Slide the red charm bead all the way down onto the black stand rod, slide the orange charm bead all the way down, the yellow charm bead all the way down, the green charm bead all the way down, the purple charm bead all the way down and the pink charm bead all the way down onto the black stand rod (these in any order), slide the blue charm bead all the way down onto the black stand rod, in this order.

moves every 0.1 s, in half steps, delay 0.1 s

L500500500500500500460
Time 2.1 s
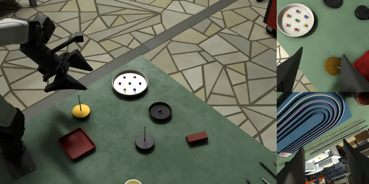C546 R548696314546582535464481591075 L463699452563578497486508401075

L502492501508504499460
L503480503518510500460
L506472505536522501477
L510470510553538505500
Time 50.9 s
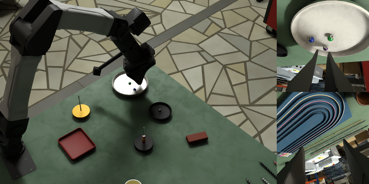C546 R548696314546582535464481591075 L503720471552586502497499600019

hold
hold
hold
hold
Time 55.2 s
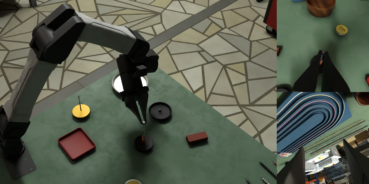C546 R548696314546582535464481591075 L504703410524554420403508477009

hold
L507506498
hold
hold
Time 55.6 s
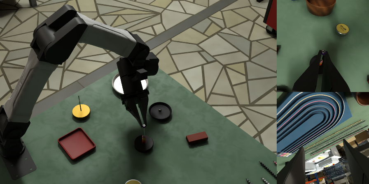C546 R548696314546582535464481591075 L505705409524555420403508476009

L504498501
L503498505
L503504503
L504510498
L504510495
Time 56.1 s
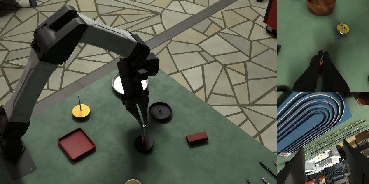C546 R548696314546582535464481591075 L505705410524555420403508476009

hold
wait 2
L499506504
L495504506
hold
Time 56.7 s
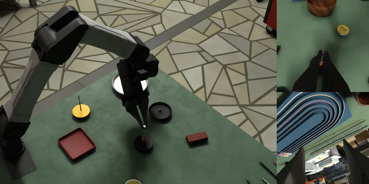C546 R548696314546582535464481591075 L505705409525553419403507475009

hold
hold
L496502505
L498500506
hold
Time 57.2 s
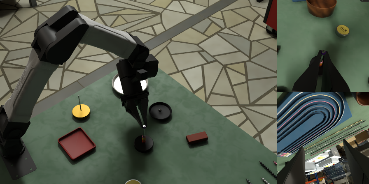C546 R548696314546582535464481591075 L505705410525552419404507475009

L496500505
hold
hold
hold
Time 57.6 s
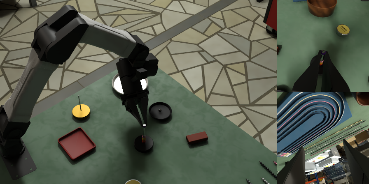C546 R548696314546582535464481591075 L505705410526553419404508475009

hold
L497496497
L499492494
hold
L500498497
L502508501
L502518504
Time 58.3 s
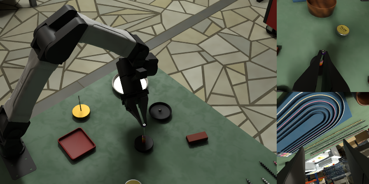C546 R548696314546582535464481591075 L505704409525553419403508475009

L501520506
hold
hold
L500510500
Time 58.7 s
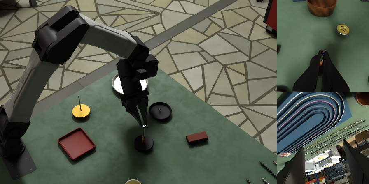C546 R548696314546582535464481591075 L505706410525552419403507475009

hold
L500508500
hold
hold
L504522508513498503508
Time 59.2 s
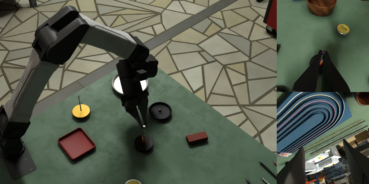C546 R548696314546582535464481591075 L505706409525553419403507475009

L507536513522496505500
L506546512531496507500
L505546509533496507508
L504542508
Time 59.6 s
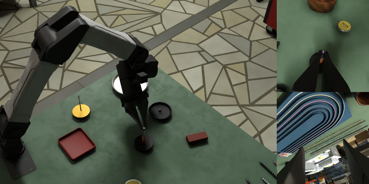C546 R548696314546582535464481591075 L505708410525557421403507475009

L502536507522498505500
hold
hold
hold
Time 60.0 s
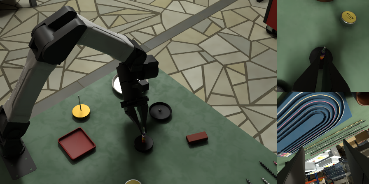C546 R548696314546582535464481591075 L505713410524564427404507475009

hold
L501508506504500501510
hold
hold
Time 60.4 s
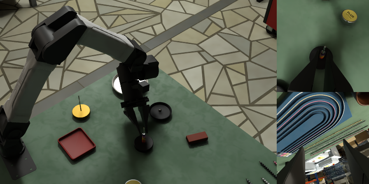C546 R548696314546582535464481591075 L505714410524565428404507475019

L500504503504500501500
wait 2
L496488520505494497500
L493474541510490490500
L489464561521498474500
L486466574535510457500
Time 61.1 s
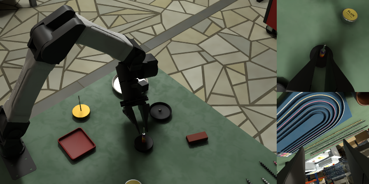C546 R548696314546582535464481591075 L504712412526566430404509473019

L485478573547528443500
L486488568556542437500
L487498567563552435500
L488502565567558436500
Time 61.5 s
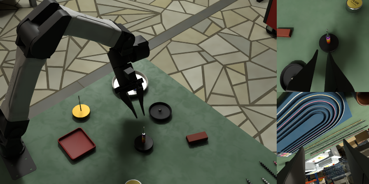C546 R548696314546582535464481591075 L502707422537570439407532480019

L487506570571562439500
L488508572574564441500
L488510578574564444500
L487512582576566448500
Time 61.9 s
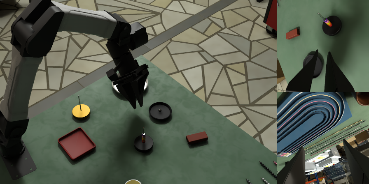C546 R548696314546582535464481591075 L501707431544575450420558515019

L489512584578566452500
L487512585578568455500
L488514588580570459500
L486514590579570464500
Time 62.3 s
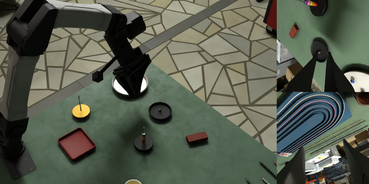C546 R548696314546582535464481591075 L499708442550578462444562554019

L487514592581572468500
L488514594581574470500
L491512591580576475500
L490512588579578479500
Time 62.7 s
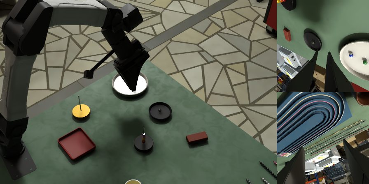C546 R548696314546582535464481591075 L497709453553581473474545586019

L490512585575578484500
L490516579571574488500
L488522575559564494500
L488530568545550498500
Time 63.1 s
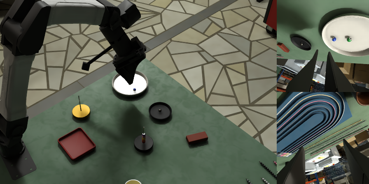C546 R548696314546582535464481591075 L495711463552583483508515598019

L491532555530534501500
L495534537
L499524523512512502500
hold
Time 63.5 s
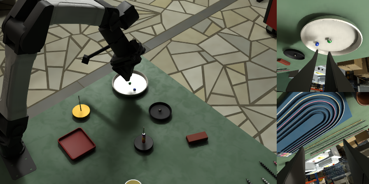C546 R548696314546582535464481591075 L494716471549586487527499596019

L501510508504504501500
hold
hold
hold
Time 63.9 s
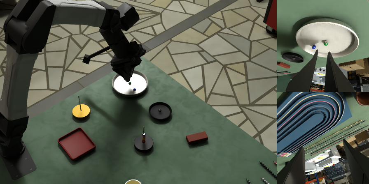C546 R548696314546582535464481591075 L494717472549586487530498595019

L502514504
L505524504
L506532505
L506532508
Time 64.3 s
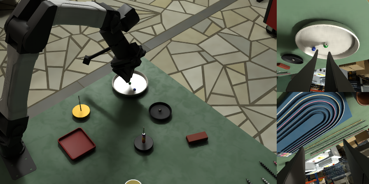C546 R548696314546582535464481591075 L494719471548586486530498595019

L507526511
L505518509
L502512507
hold
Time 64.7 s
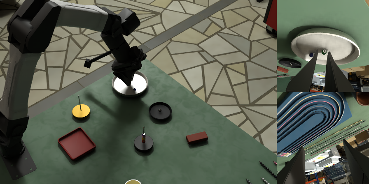C546 R548696314546582535464481591075 L494722472549586486530498595019

hold
hold
L503502505503500500481
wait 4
L502500504502498501500
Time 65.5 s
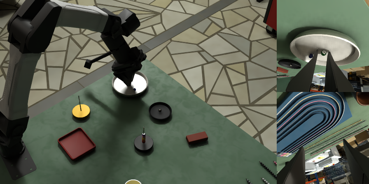C546 R548696314546582535464481591075 L495723472549586487530498595019

L501488498498492499500
L503472490491482498500
L505460475474464500500
L507454459458448502500
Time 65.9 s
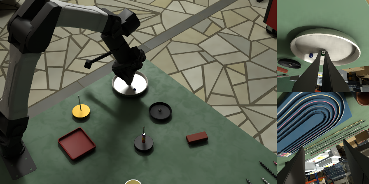C546 R548696314546582535464481591075 L495722471549586487529498596009

L507456444441436506500
L507458428429430512500
L509458419422428517500
L508460414417428520500
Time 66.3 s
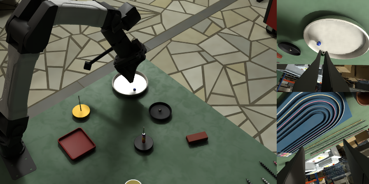C546 R548696314546582535464481591075 L496716467553584484506515599009

L507462405415430526500
L508458401415432529500
L509456397415434534500
L511454395414436539500
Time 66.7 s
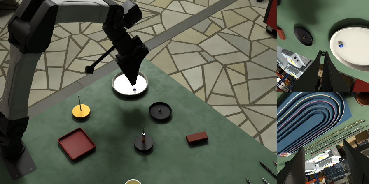C546 R548696314546582535464481591075 L498711457553580472474546585009

L509456397416438543500
L511456398415440547500
L511458401417442551500
L511458404419444555500
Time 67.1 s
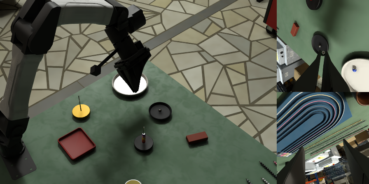C546 R548696314546582535464481591075 L500706444549576458445565553009

L511460411421446559500
L510462415423448563500
L509466419423450569500
L509470422426452572500
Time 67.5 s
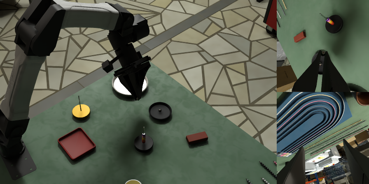C546 R548696314546582535464481591075 L501701431543570443422560515009

L511474426431456575500
L512482428437462575500
L514494429446472567500
L512504432456482557500
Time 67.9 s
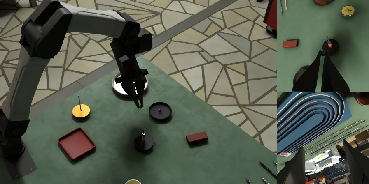C546 R548696314546582535464481591075 L503699421533563430407532485009

L509512445467490543500
L506514461478494531500
L505510478
hold
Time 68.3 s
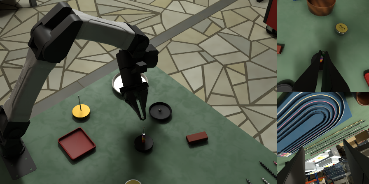C546 R548696314546582535464481591075 L504701412523557421403506476009

hold
L503498497
hold
hold
